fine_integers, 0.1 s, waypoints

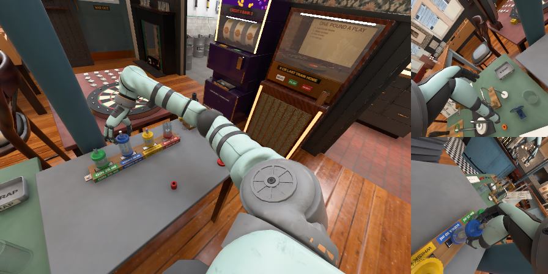R 569 -229 121, 0 -1 -100, -3 100 -1, 38, tips 13 14 105, 18 65 106, 3 64 105. L 516 205 284, 0 0 -100, -100 0 0, 81, tips 13 10 103, 18 -89 104, 3 -90 105. Base. Head -52 37. Camera 119 -69 516, 40 -63 -67, -78 -61 11
56878,-22922,12058,-521,31387,-123,3815,1299,1362,10456,1757,6505,10554,334,6368,10538,51596,20531,28354,22223,-22193,-43,8060,1268,1031,10332,1783,-8903,10426,345,-8953,10525,0,0,0,-9141,6480

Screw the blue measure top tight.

56876,-22927,12050,-598,31448,-142,3187,1293,1612,10453,1756,5975,10553,333,5983,10540,51610,20564,28350,22218,-22196,-9,8060,1268,1031,10332,1784,-8903,10426,345,-8953,10525,35,-5,3,-9139,6480
